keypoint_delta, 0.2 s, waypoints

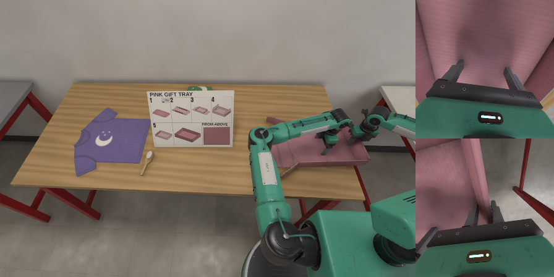R 715 957 632, -1 100 0, 100 1 0, 29. L 548 963 629, 0 100 0, 1 0 -100, 95. Base. Camera 1777, -3 81 58, 100 4 0

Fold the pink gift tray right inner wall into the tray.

R507500502513500499487500499 L500516499499500495499500504 B500500500
